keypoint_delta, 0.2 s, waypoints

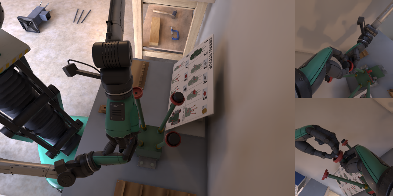R -39 536 194, 47 -18 86, 87 -8 -49, 0, tips 17 47 122, 25 52 125, 5 44 122, -10 43 56, -22 42 51. L -51 481 174, 17 98 12, 9 -14 99, 20, tips 15 -30 124, 23 -66 125, 5 -64 125, -10 -43 56, -22 -42 51. Base. Camera 883, 2 87 49, 100 -2 0

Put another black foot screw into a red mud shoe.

R497502492501500499501500499t505533479i493482491m499489493r500500500l501499501 L500499498506502479490500517t502466485i497519493m501516493r500500500l501501500 B500500500
